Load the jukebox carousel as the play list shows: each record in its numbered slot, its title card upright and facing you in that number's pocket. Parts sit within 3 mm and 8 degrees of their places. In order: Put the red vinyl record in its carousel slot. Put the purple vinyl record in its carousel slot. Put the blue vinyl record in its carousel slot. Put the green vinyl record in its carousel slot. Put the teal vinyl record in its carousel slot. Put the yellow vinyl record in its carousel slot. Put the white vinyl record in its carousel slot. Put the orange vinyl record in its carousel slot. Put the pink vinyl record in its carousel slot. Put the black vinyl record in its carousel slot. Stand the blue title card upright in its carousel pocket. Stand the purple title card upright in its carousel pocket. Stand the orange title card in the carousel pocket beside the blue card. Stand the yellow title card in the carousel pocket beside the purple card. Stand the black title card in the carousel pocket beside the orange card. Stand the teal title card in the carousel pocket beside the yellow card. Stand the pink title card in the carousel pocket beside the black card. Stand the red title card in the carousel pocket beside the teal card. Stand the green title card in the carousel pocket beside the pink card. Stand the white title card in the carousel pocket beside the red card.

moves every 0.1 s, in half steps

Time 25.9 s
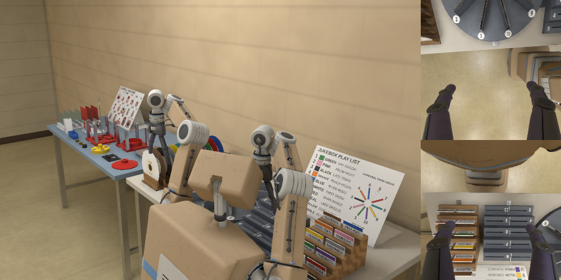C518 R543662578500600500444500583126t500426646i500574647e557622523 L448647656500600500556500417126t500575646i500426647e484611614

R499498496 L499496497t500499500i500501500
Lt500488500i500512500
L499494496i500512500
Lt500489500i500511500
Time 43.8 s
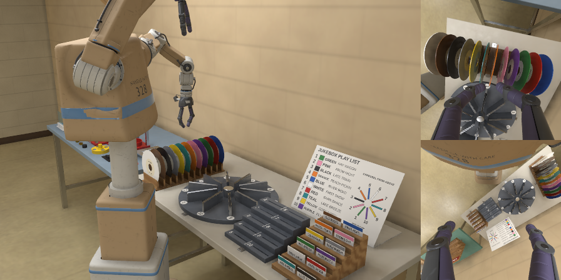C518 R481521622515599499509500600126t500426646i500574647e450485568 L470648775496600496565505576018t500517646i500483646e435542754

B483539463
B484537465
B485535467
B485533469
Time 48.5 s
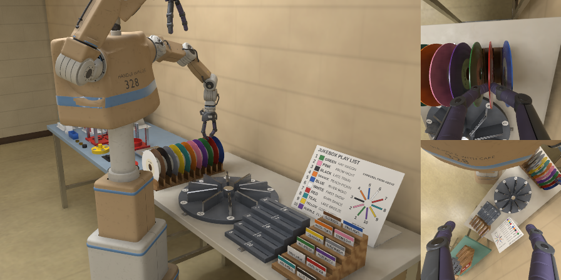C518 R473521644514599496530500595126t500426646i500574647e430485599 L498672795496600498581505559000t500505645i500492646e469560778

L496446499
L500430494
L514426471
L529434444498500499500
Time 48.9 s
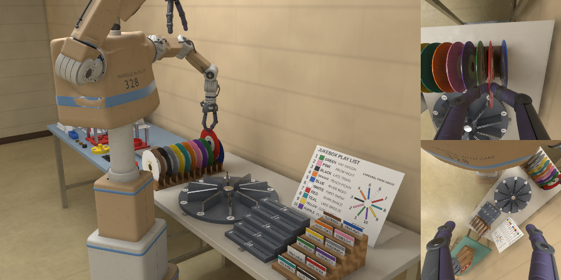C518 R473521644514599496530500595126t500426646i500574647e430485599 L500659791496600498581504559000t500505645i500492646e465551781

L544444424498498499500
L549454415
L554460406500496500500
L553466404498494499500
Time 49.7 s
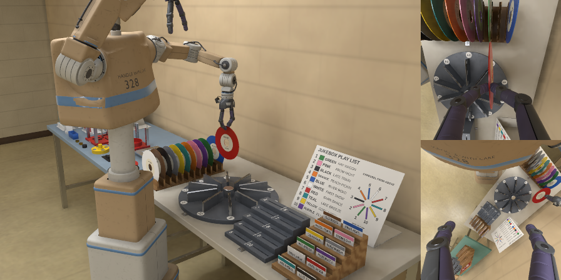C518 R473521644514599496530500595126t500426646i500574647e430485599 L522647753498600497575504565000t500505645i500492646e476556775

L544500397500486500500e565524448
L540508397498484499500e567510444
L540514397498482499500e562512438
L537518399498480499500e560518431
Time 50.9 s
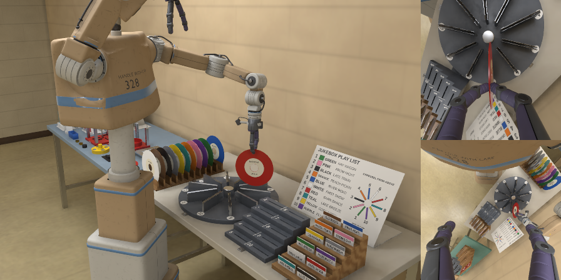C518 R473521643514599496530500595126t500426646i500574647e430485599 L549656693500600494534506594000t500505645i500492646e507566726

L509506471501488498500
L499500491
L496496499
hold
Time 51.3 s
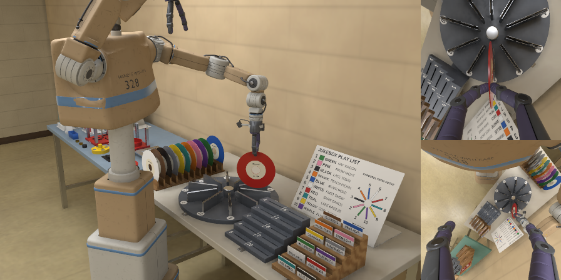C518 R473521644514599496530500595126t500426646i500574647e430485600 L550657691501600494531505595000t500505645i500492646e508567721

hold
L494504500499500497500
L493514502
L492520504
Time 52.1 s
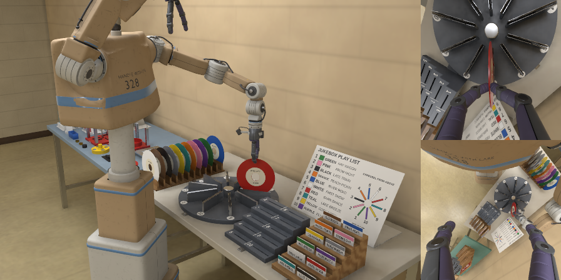C518 R473521643514599496530500595126t500426646i500574647e430485599 L550667691502600494531505595000t500505645i500492646e506572718

L496532499
L496518499
hold
hold
hold
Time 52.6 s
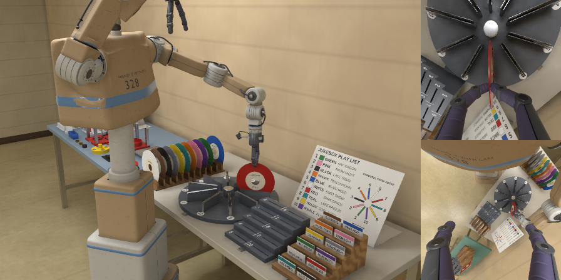C518 R473521644514599496530500595126t500426646i500574647e430485600 L550671691502600494531505595000t500505645i500492646e505574715

hold
hold
L492496499
hold
hold
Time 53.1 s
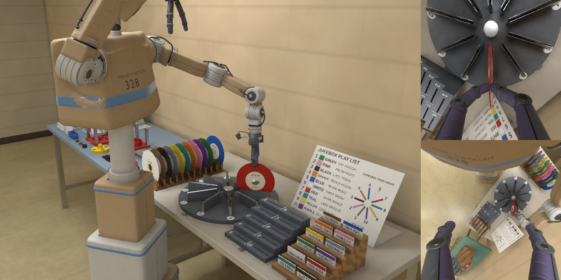C518 R473521644514599496530500595126t500426646i500574647e430485600 L550671691502600494531505595000t500505645i500492646e505574716

hold
Lt500493497i500512495
L494498500t500501500i500501500
Lt500502500i500498500
L494496500t500504500i500496500
L494484500t500510500i500491500
L494468500t500510500i500491500
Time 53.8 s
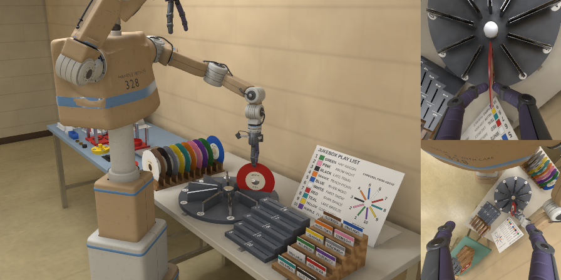C518 R473521644514599496530500595126t500426646i500574647e430485600 L549669691502600494531505595010t500513646i500486646e505574717

L488450511500502500500i500495500
L475438525
L458434551499506502500
L443440572501508503500
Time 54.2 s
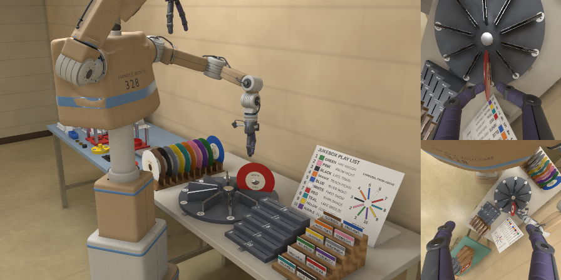C518 R473521644514599496530500595126t500426646i500574647e430485600 L544658699502600494534505594018t500518645i500483646e505569731

L434450586501510503500t500500501i500500501e469466608
L432464587501512503500e461462601
L429478588501514503500e453470592
L428490590501516504500e445478585
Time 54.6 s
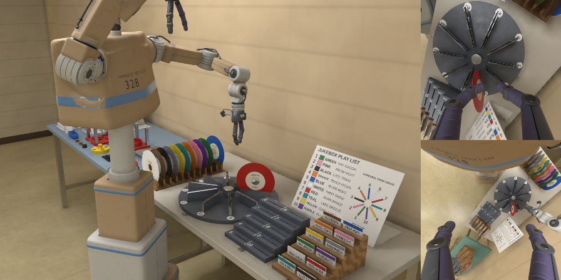C518 R473521644514599496530500595126t500426646i500574647e430485599 L531652717502600495542504591019t500518646i500483647e497562754

L428502592501516504500
L428510592499516502500
L428518590499518502500
L431524589501518503500
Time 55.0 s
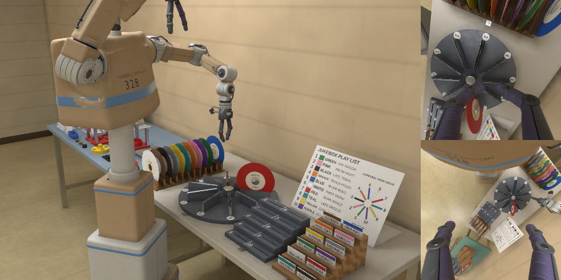C518 R473521644514599496530500595126t500426646i500574647e430485599 L517655737500600495553505585018t500518646i500483647e483559769

L433526588501518503500
L433526590500520500500
L430522591500522500500
L430518593502522501500
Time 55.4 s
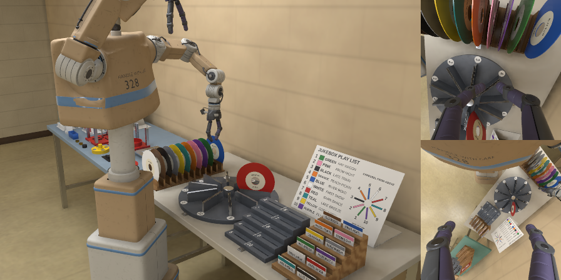C518 R473521644514599496530500595126t500426646i500574647e430485599 L503661756498600496565505576018t500518646i500483647e471554778

L433510590502520501500
L432508591500522500500
L430512591499522502500
L433516588500522500500
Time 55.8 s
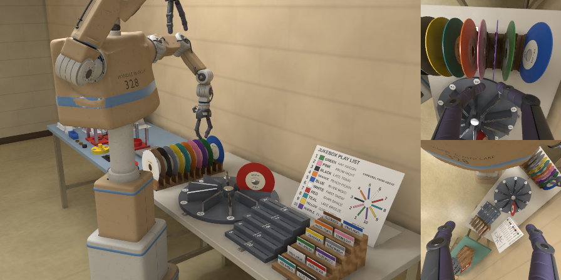C518 R473521644514599496530500595126t500426646i500574647e430485599 L490664775496600496576505565018t500518646i500483647e461548782

L445516571502518501500
L460514552502514501500
L477508524
L491500508
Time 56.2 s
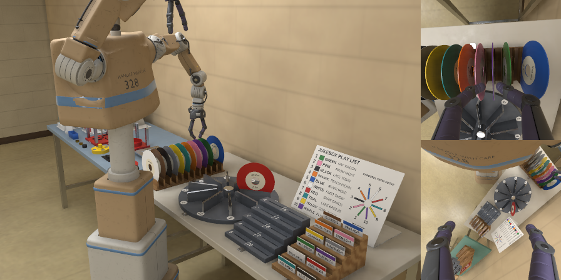C518 R473521644514599496530500595126t500426646i500574647e430485599 L483667784496600497581505559018t500518646i500483647e459547783

hold
hold
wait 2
L499498497
L499498496
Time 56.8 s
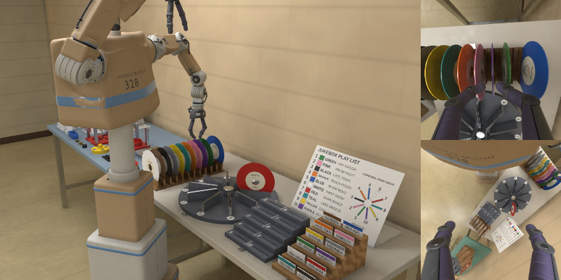C518 R473521644514599496530500595126t500426646i500574647e430485599 L483667784496600497581505559018t500518646i500483647e459547783

L499498496
hold
hold
hold
L500514500t500494500i500506500
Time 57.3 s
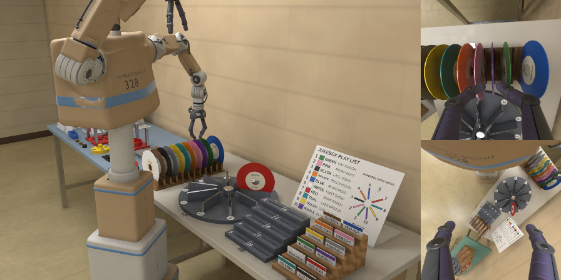C518 R473521644514599496530500595126t500426646i500574647e430485599 L483667784496600497581505559018t500518646i500483647e459547783

L500528500
L498532499500502500500t500494500i500506500
L498524499t500494500i500506500
L499512497t500494500i500506500
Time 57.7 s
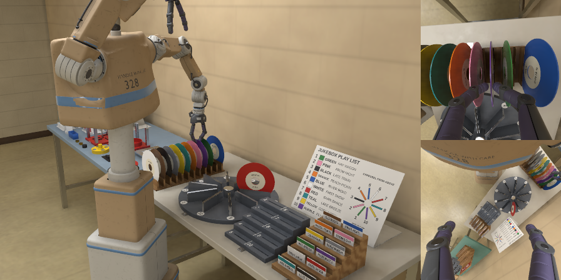C518 R473521644514599496530500595126t500426646i500574647e430485599 L484673784495600497581506558004t500510646i500489647e463552782

Lt500494499i500506499
Lt500496498i500507497
L496496499t500491495i500515492
Lt500485492i500523487
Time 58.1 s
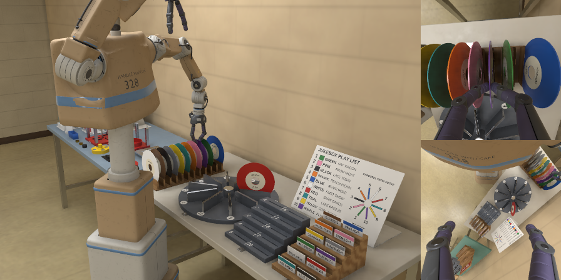C518 R473521644514599496530500595126t500426646i500574647e430485599 L484674784496600497581505558000t500507646i500493647e463552782

Lt500484492i500523487
Lt500485492
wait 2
L496486499
L496472499
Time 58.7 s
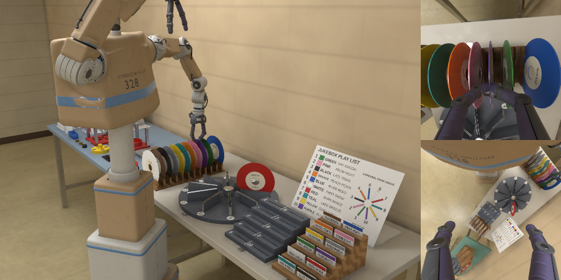C518 R473521644514599496530500595126t500426646i500574647e430485599 L484673784496600497581505558000t500506645i500493646e462552782

L498448499
L502432494
L511428472500508500500
L521436448498518499500
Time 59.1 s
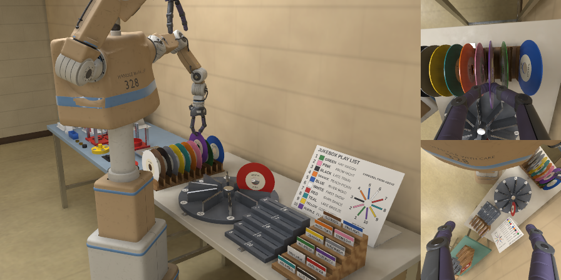C518 R473521644514599496530500595126t500426646i500574647e430485599 L485662782496600497582505557000t500506645i500493646e457544784

L531442424500528500500
L536450409500532500500
L535460404499532502500
L534466402499534502500
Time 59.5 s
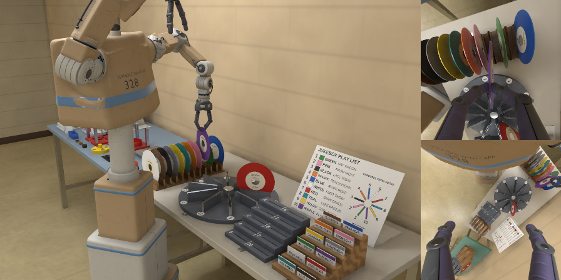C518 R473521643514599496530500595126t500426646i500574647e430485599 L492651765496600498592505538000t500506645i500493646e459544783

L532472397499536502500
L528476395500534500500
L525482392500534500500
L521488391500534500500e575544457
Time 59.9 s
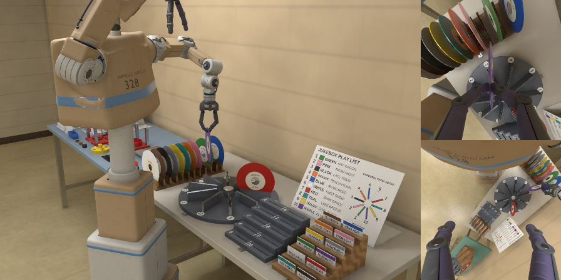C518 R473521644514599496530500595126t500426646i500574647e430485599 L498647744496600499599505514000t500506645i500493646e470552779

L513498389499534502500
L509506387500534500500e582540436
L500514391500530500500e580528429
L497514387500530500500e584514418
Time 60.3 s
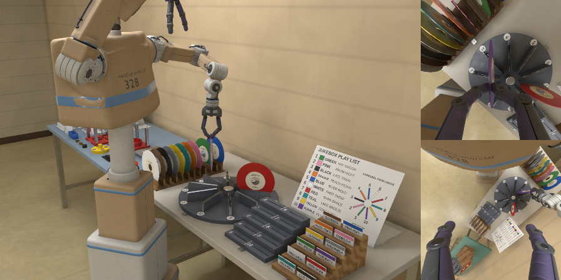C518 R473521644514599496530500595126t500426646i500574647e430485599 L501648721495600500599505490000t500506645i500493646e487560766

L500510391500532500500e581502407
L505506388500534500500e578492397
L505508388499536502500e571484386
L504512392499536502500e557484384
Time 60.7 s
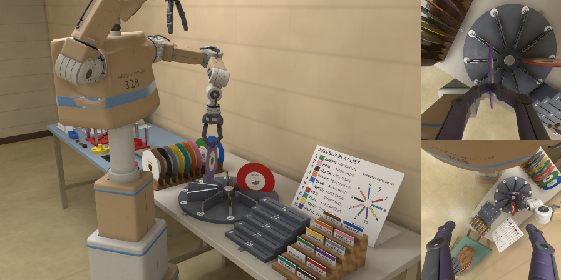C518 R473521643514599496530500595126t500426646i500574647e430485599 L502651699495600502594506467000t500506645i500493646e503559744

L503520394500538500500e542496383
L499524399499536497500
L496524417498528499500
L494516441498520499500
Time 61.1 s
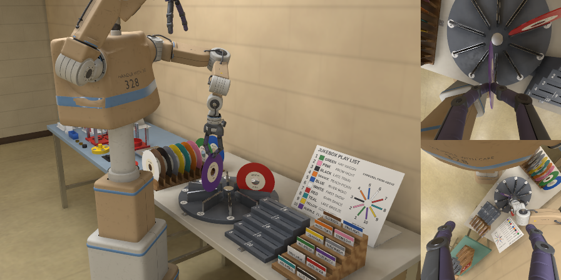C518 R473521643514599496530500595126t500426646i500574647e430485600 L502656679495600503583506445000t500506645i500493646e509561722

L495508469
hold
hold
L496496499
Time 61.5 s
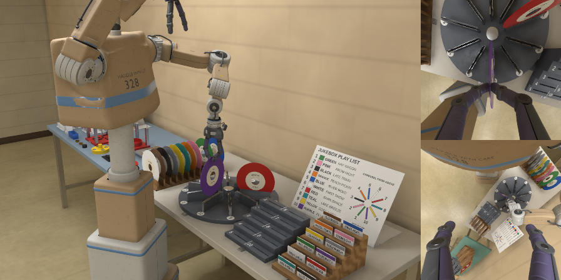C518 R473521644514599496530500595126t500426646i500574647e430485600 L502658675495600503581505441000t500506645i500493646e509562718

L497498497
L497506497502500501500
L497514497
L497518497
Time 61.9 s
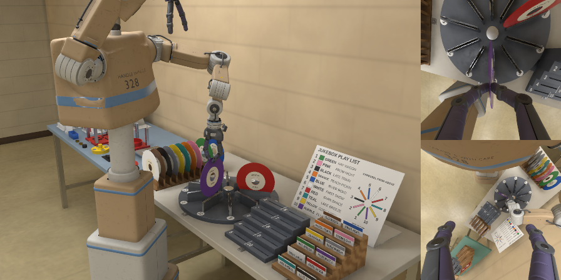C518 R473521643514599496530500595126t500426646i500574647e430485600 L502660674495600504581506441000t500506645i500493646e509563717

L499522497500502500500
L498528499
L496534499
L496536499
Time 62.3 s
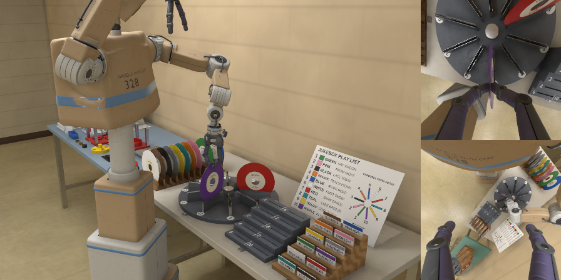C518 R473521644514599496530500595126t500426646i500574647e430485600 L502666674495600504580507441000t500506645i500493646e508567716

L498532499
L498518499
hold
L496498499
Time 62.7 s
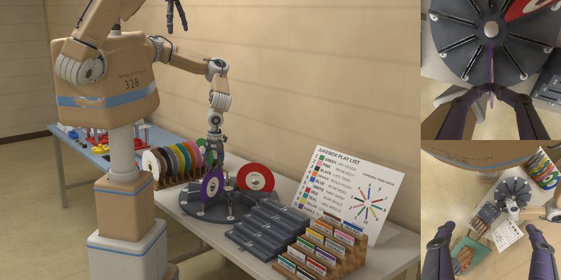C518 R473521644514599496530500595126t500426646i500574647e430485600 L502671674495600504580506441000t500506645i500493646e507570715

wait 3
Lt500493497i500512495
L498500499t500499500i500501500
Lt500502500i500498500
L496496499t500504500i500496500
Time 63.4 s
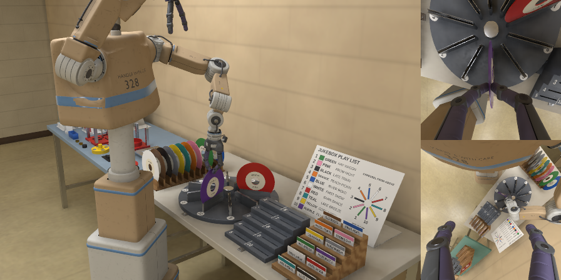C518 R473521644514599496530500595126t500426646i500574647e430485600 L502671674495600504580506441000t500507646i500491647e507570715

L496484499t500510500i500491500
L498468499t500510500i500491500
L498448508502498501500t500507500i500495500
L495434522t500502500
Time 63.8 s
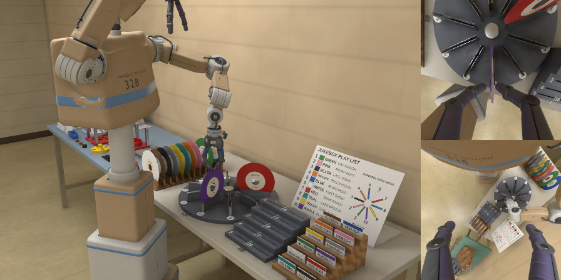C518 R473521643514599496530500595126t500426646i500574647e430485600 L502665675495600504581506441017t500517646i500483647e508567717

L494430551500494500500
L495436580500488500500
L494452601500482500500e484460602
L495468612502478501500
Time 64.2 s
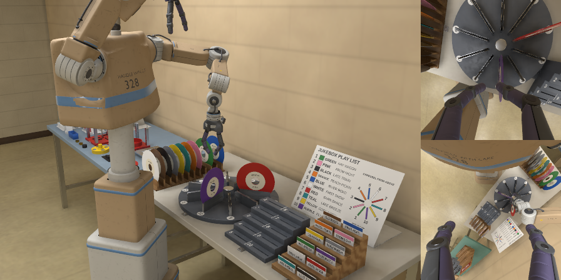C518 R473521644514599496530500595126t500426646i500574647e430485600 L502653690495600503585506447017t500517646i500483647e507558734

L496484614502476501500
L499496613501474503500
L501506614502472501500
L501512614502468501500
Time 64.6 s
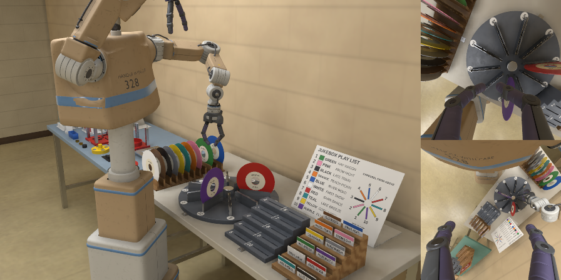C518 R473521644514599496530500595126t500426646i500574647e430485599 L502652714494600502593506464017t500517646i500483647e497555756

L500518616500466500500
L501520612501466498500
L503520614501464498500
L503518614501462498500
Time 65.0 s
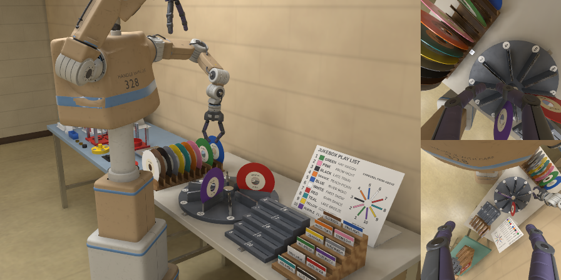C518 R473521644514599496530500595126t500426646i500574647e430485599 L503657738494600501599506489017t500517646i500483647e482554771

L501516612501462498500
L499512611501462498500
L499510611501460498500
L499510613501460498500
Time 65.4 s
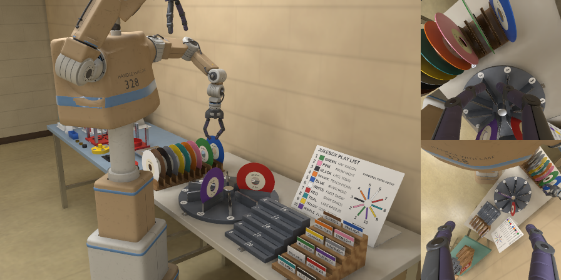C518 R473521644514599496530500595126t500426646i500574647e430485599 L504660761494600499598506516017t500517646i500483647e472553778

L498510615501460498500
L499512611503462499500
L499516611503462499500
L501518606501462498500
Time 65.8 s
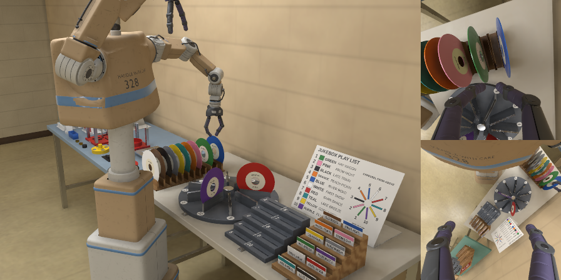C518 R473521644514599496530500595126t500426646i500574647e430485599 L504664786495600497590506543017t500517646i500483647e470554778

L501514589501468498500
L500510563503478499500
L498504531503488499500
hold
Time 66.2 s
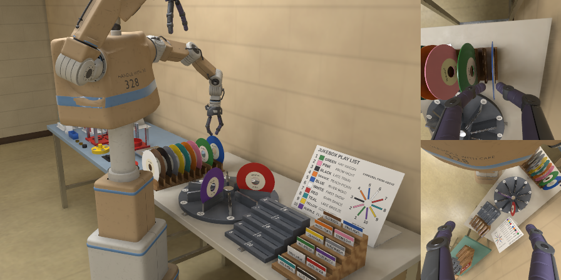C518 R473521644514599496530500595126t500426646i500574647e430485599 L505667800495600496581506558017t500517646i500483647e474559776

L498496499
hold
L497496497
hold
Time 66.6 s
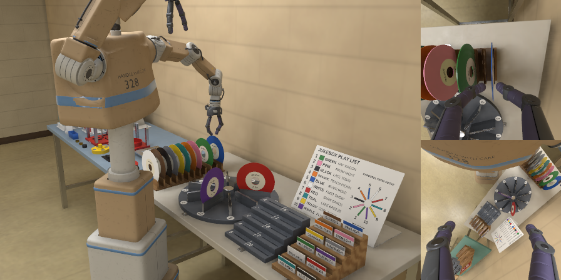C518 R473521644514599496530500595126t500426646i500574647e430485599 L505667800496600497581505559017t500517646i500483647e474559776

hold
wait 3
L497494497
hold
hold
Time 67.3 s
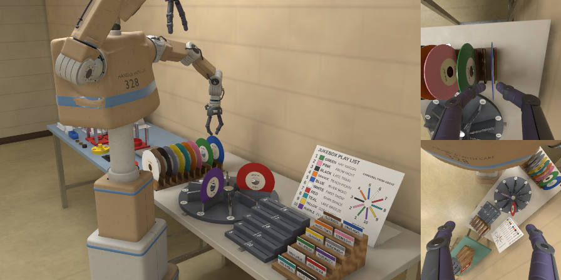C518 R473521644514599496530500595126t500426646i500574647e430485599 L505667800496600497581505559017t500517646i500483647e474558776

hold
L496512499t500496500i500505500
L496528499
L496532499t500496500i500505500
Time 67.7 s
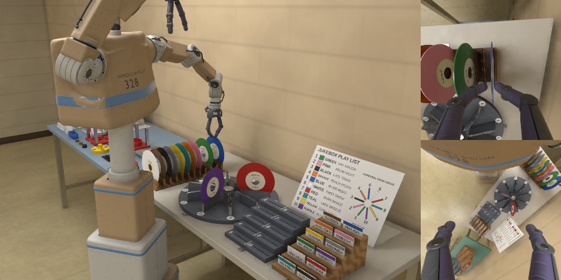C518 R473521644514599496530500595126t500426646i500574647e430485599 L505671800496600497581506559010t500514646i500487647e475561774

L498524499t500496500i500505500
Lt500496500i500505500
L497500497t500496500i500505500
Lt500496500i500506500
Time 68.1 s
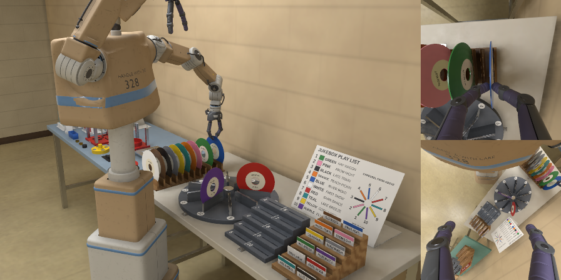C518 R473521644514599496530500595126t500426646i500574647e430485599 L505674800496600497581505559001t500509646i500492647e476564773

Lt500496500
Lt500498499i500505498
Lt500492496i500514493
Lt500486492i500522487
Lt500485492i500523487
Lt500484492i500523487
